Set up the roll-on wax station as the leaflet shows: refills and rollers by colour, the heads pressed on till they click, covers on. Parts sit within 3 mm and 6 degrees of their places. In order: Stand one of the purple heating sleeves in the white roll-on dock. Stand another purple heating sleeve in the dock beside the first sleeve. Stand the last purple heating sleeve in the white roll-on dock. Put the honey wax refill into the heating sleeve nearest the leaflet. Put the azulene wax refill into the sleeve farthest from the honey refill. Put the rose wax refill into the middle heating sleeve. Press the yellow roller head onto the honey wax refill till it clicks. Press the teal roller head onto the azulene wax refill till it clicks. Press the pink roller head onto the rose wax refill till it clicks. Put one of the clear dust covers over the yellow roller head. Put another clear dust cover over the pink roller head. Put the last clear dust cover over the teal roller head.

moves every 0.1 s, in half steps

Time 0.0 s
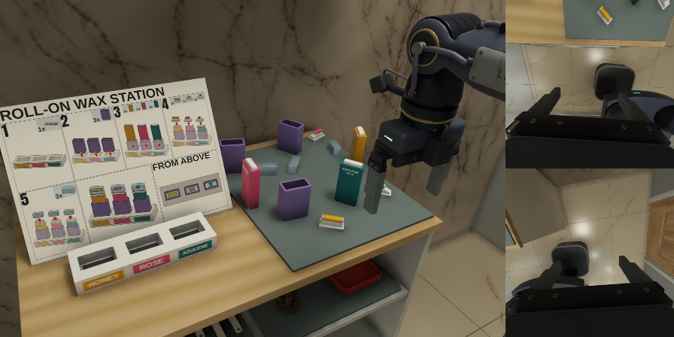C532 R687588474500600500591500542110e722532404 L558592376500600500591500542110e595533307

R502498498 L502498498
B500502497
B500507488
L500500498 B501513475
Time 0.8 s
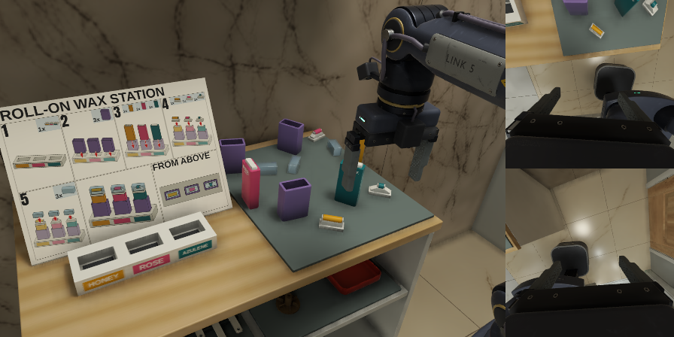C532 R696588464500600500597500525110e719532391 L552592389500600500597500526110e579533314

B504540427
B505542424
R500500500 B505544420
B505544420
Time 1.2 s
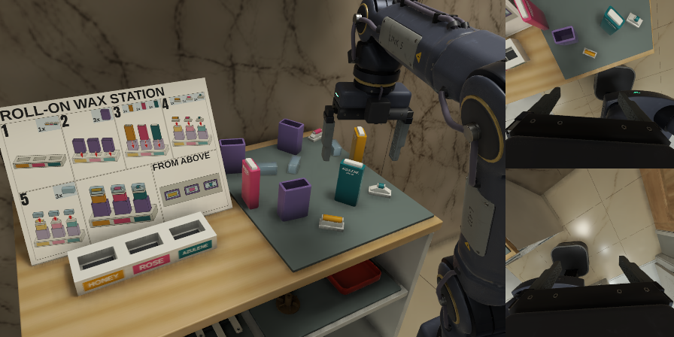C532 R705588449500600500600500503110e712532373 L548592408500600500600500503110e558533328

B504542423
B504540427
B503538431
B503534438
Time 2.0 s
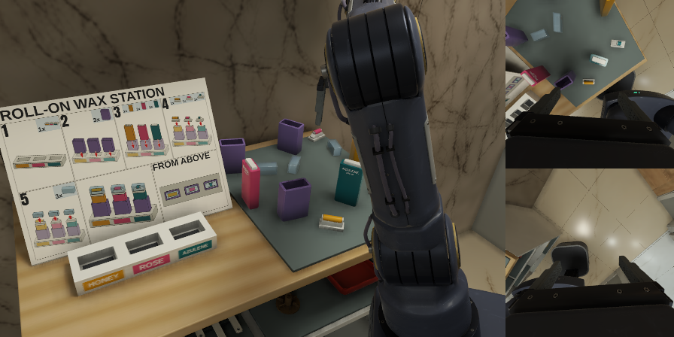C532 R711588426500600500596500472110e693532350 L549593436500600500596500472110e533533359

hold
hold
hold
hold
hold
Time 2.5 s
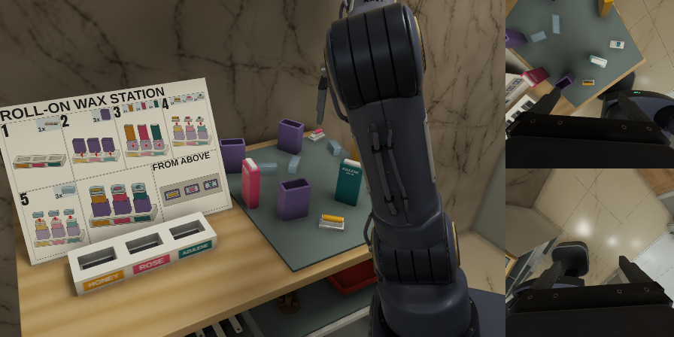C532 R711588425500600500596500472110e692532349 L550592436500600500596500472110e532533360

L484510495500506500460
L468520494500512500460
L458526492500524500460
L458526492500534500500
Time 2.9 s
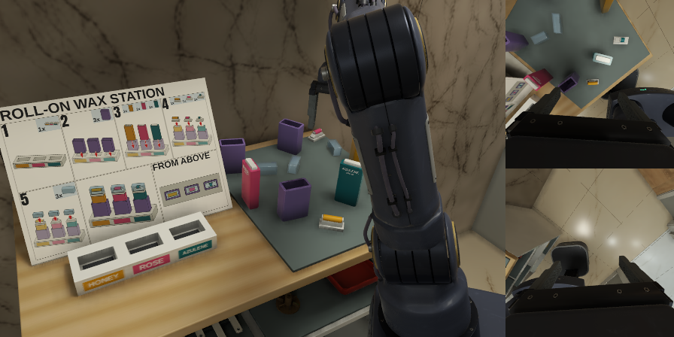C532 R711588425500600500596500472110e692532349 L546595435500600500594500466109e532534358

L460526492500538500460
L462528492500538500469
L464530492502538500500
L464532494502538500500
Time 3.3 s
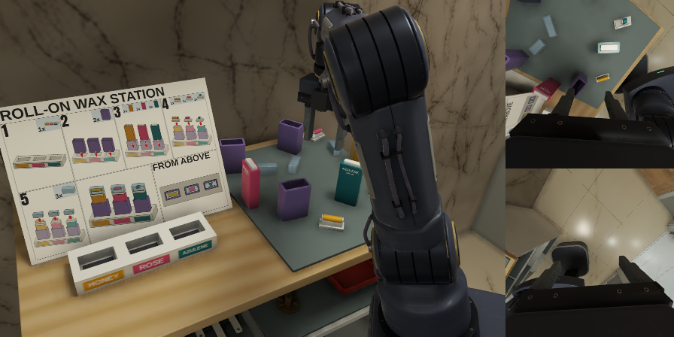C532 R711588425500600500596500472110e692532349 L536602434500600500579499439058e532534357

L466534494500538502500
L468534494500538502500
L472536493500538500500
L474540493500540500500
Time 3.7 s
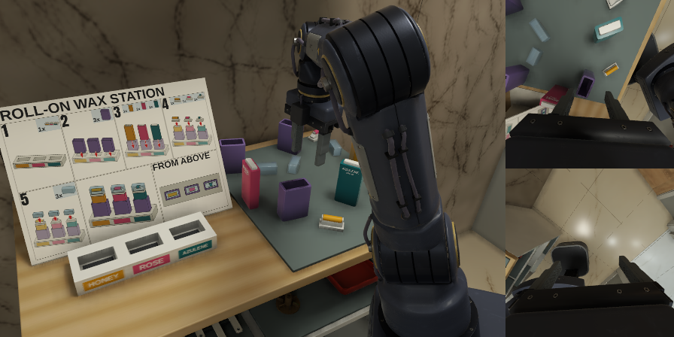C532 R711588425500600500596500472110e692532349 L529610433500600500559499419058e532534357

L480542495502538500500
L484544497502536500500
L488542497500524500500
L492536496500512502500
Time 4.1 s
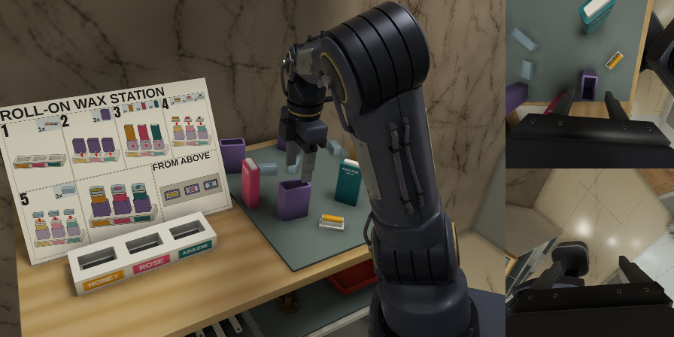C532 R711588425500600500596500472110e692532349 L526619433501600500538500407058e532533360

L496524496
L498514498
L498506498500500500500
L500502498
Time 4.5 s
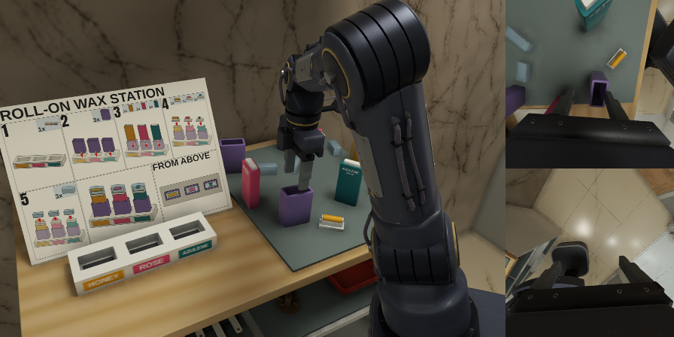C532 R711588425500600500596500472110e692532349 L525623433500600500536500407058e533533361

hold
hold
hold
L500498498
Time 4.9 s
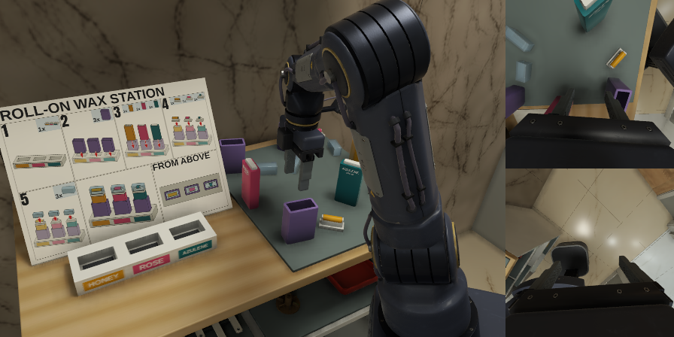C532 R711588425500600500596500472110e692532349 L525623433500600500536500407058e533533361

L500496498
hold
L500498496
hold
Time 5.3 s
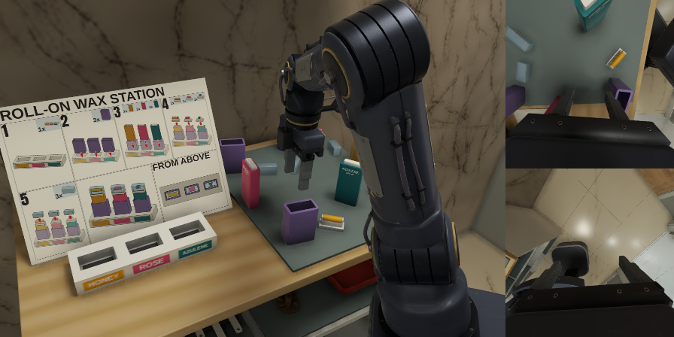C532 R711588425500600500596500472110e692532349 L525623433500600500536500407058e533533361

hold
L503500478
L504500456500502500500
L505500436502504500500
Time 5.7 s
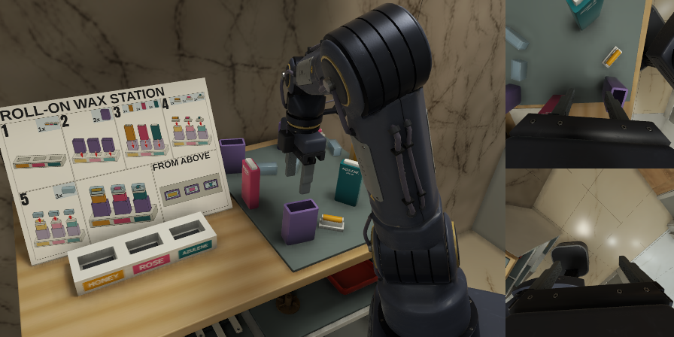C532 R711588425500600500596500472110e692532349 L526623428500600500535500406058e532534356

L506500428500506500500
L505500436
L504500454500502500500
L503500472500502500500
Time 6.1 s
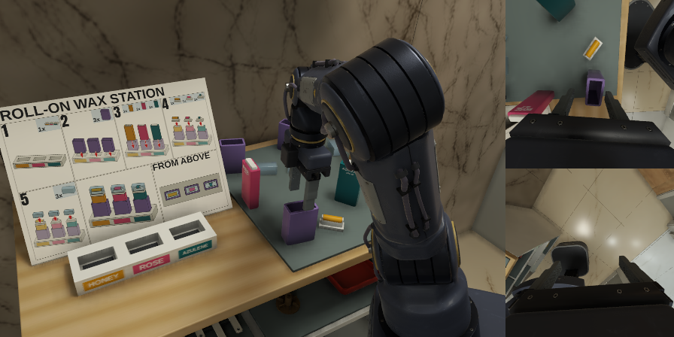C532 R711588425500600500596500472110e692532349 L526623416500600500533500405058e531539342

L501500484
hold
hold
L502500498
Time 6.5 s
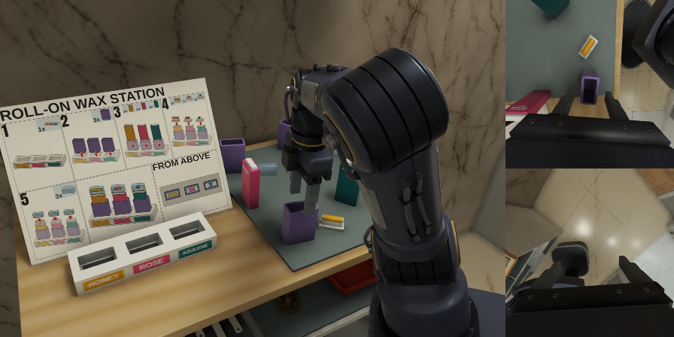C532 R711588425500600500596500472110e692532349 L527623414500600500532500405058e531540339

hold
L500502498
L500514500
L500528500
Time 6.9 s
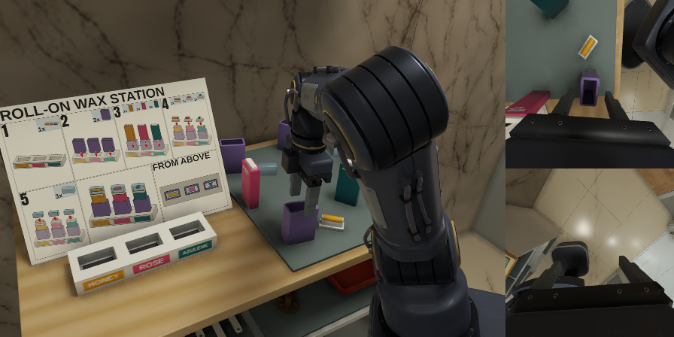C532 R711588425500600500596500472110e692532349 L527624414500600500532500405058e531540340

L500536500
L500534500
L500526498
L500516498
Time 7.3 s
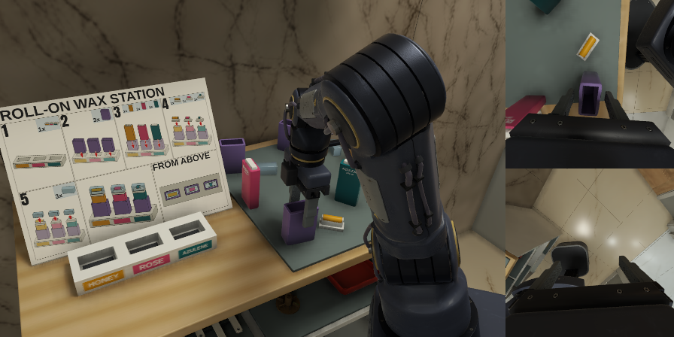C532 R711588425500600500596500472110e692532349 L527631414500600500532500405058e531538344

L500508498
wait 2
L500500498500500500460
L500500500500500500460
L500500500500500500460
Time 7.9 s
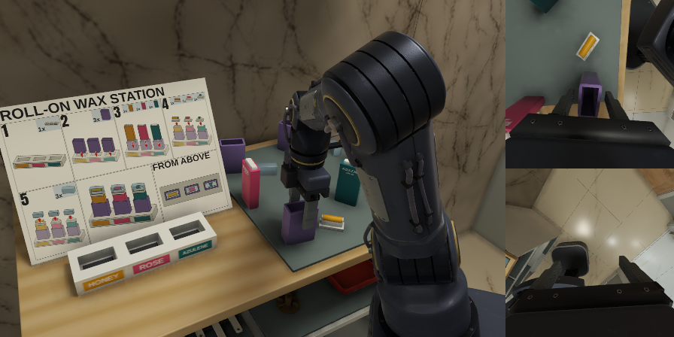C532 R711588425500600500596500472110e692532349 L527633414500600500532500405058e531538345

hold
L500500498500500500460
L500500498500500500460
hold
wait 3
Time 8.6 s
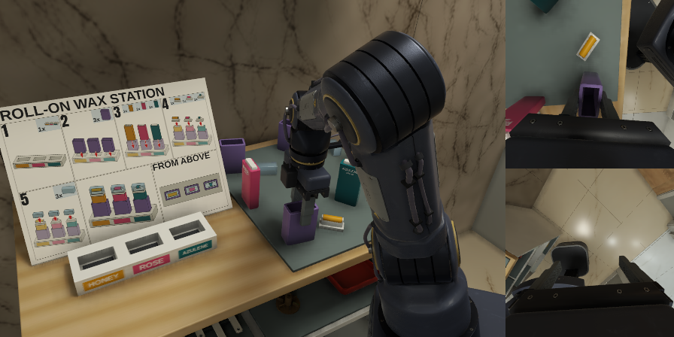C532 R711588425500600500596500472110e692532349 L527633414500600500532500405035e531538345

L498490498
L494478496
L474462491
L449452485500498500500
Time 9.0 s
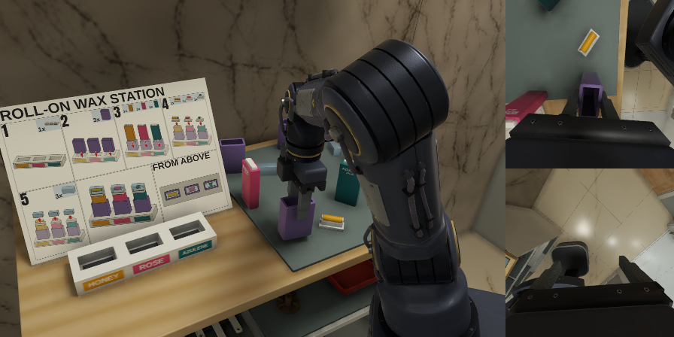C532 R711588425500600500596500472110e692532349 L523627413500600500532500405035e531539342

L423456478500496500500
L407470473500494500500e497510482
L398482471500494500500
L392490469500494500500
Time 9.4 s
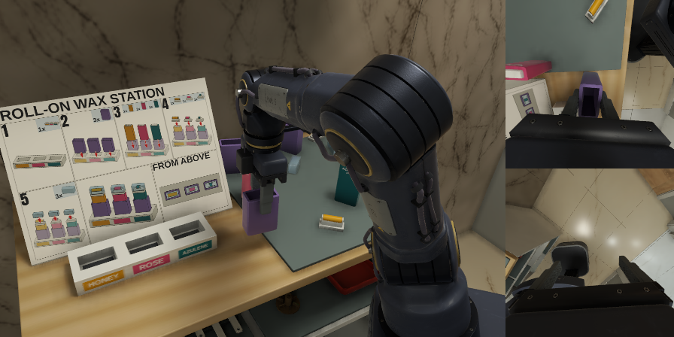C532 R711588425500600500596500472110e692532349 L506622408501600500535500406035e531541338

L392494469500494502500
L392494469500494502500
L394494471500494502500
L392494471500492502500
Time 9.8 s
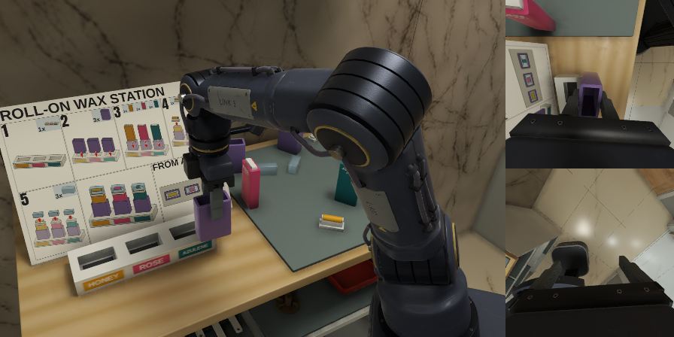C532 R711588425500600500596500472110e692532349 L481621402501600500540500408035e528540342

L392494471500492502500
L394494471500494502500e453522516
L394494471500494502500
L394494471500494502500
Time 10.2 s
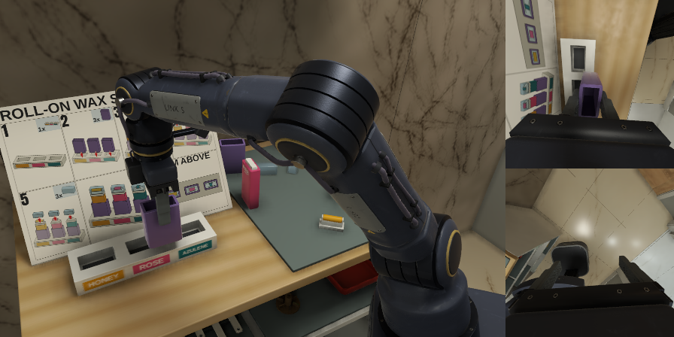C532 R711588425500600500596500472110e692532349 L459620396501600500545500411035e518545346

L396494471500494502500
L396496471500494502500
L407500475
L421504480500498502500
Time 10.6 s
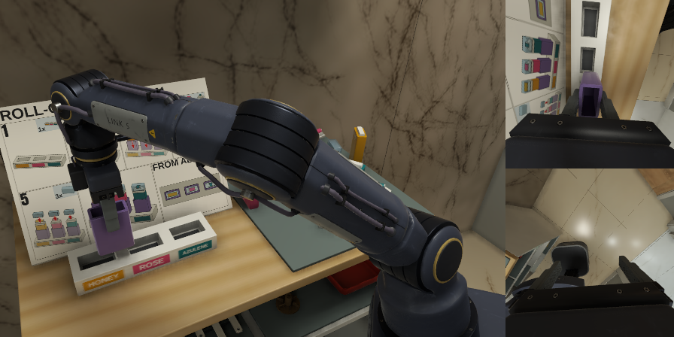C532 R711588425500600500596500472110e692532349 L438620390501600500547500412035e505556348

L443510485
L465514490
L486508495
L496500498
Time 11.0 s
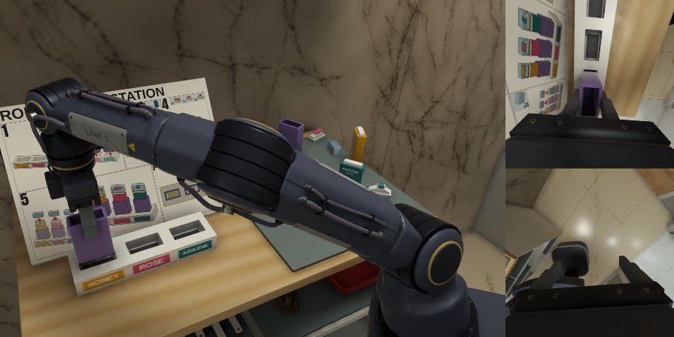C532 R711588425500600500596500472110e692532349 L431622389500600500548500412035e499562350

hold
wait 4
L504496502
hold
hold
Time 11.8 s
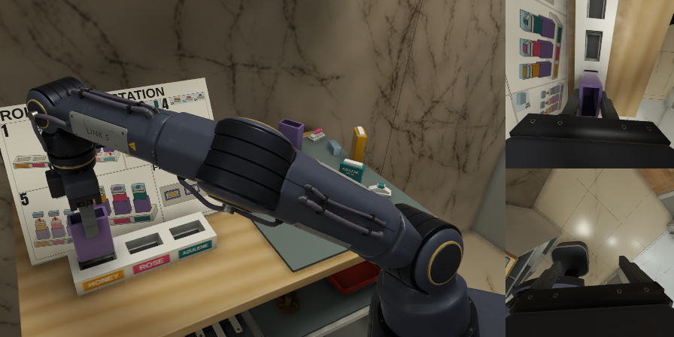C532 R711588425500600500596500472110e692532349 L431622389500600500548500412035e499562350

hold
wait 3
L502508498500498500500
L502518498
L502524498
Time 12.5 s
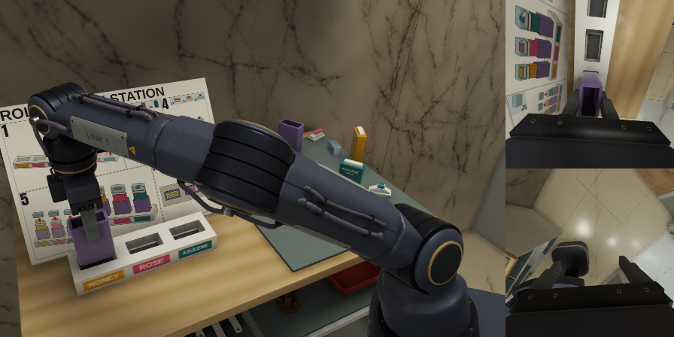C532 R711588425500600500596500472110e692532349 L431625389500600500549500413035e499563349

L502524498
L502524498
L502522498
L502518498
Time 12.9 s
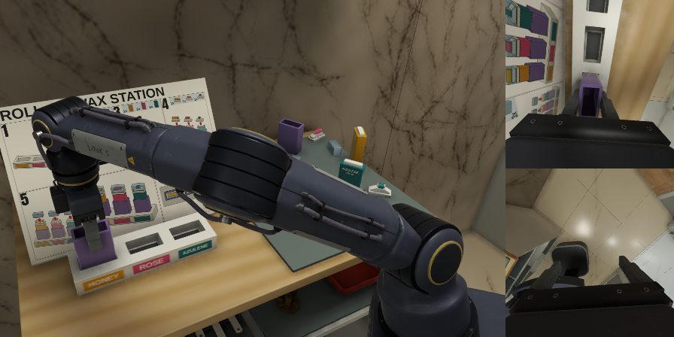C532 R711588425500600500596500472110e692532349 L431630389500600500549500413035e498564348

L500512500
L500506500
hold
hold
L502502498500500500520
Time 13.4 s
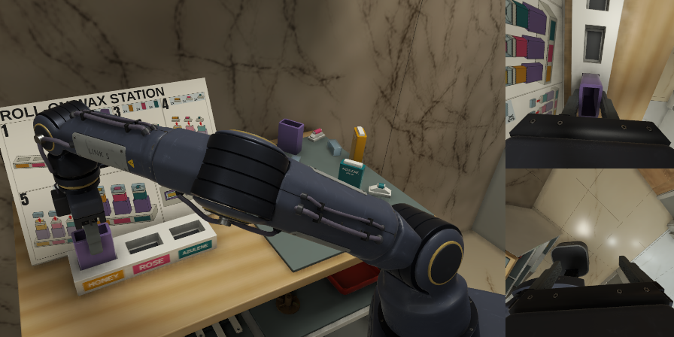C532 R711588425500600500596500472110e692532349 L431631389500600500549500413035e498565348

hold
hold
hold
hold
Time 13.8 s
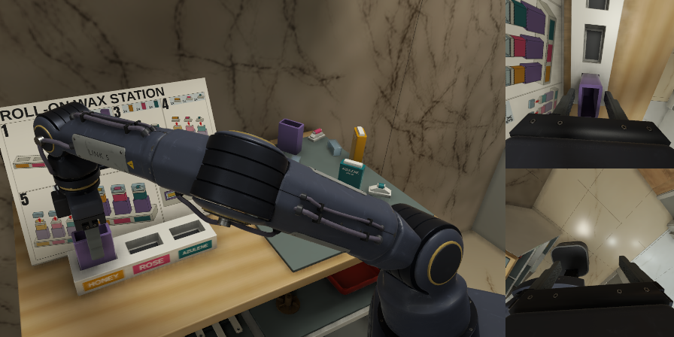C532 R711588425500600500596500472110e692532349 L431632389500600500549500413055e498565348

L502496500
L502492500
L500474500
L500452500
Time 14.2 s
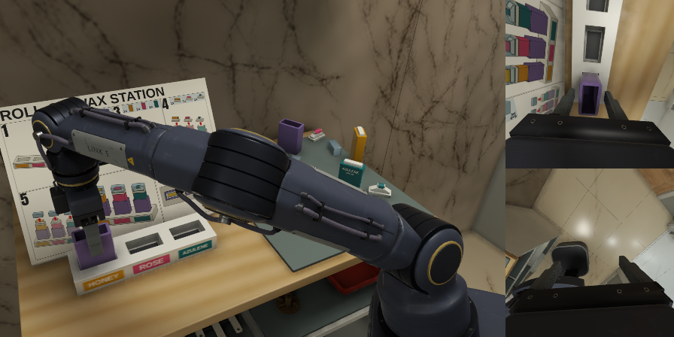C532 R711588425500600500596500472110e692532349 L431628389500600500549500413055e498565348

L502430500
L502420498
L502428498
L502446500
